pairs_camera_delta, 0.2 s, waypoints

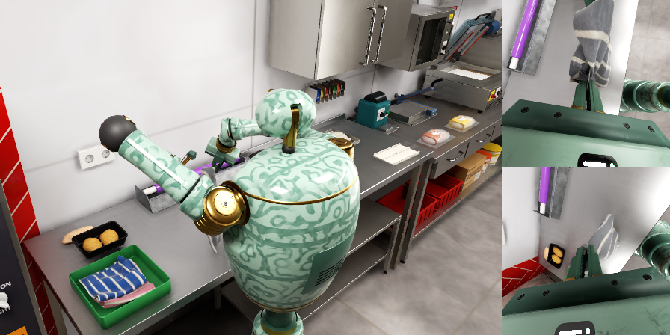R -132 3 1534, -32 63 71, 90 44 2, 8. L -212 83 1495, 25 44 86, 66 58 -48, 4. Base. Camera 1105, 3 -88 -48

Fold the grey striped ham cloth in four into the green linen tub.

R: position x=+0 y=+0 z=+0 grip=-4 | L: position x=+0 y=+1 z=+0 grip=+2
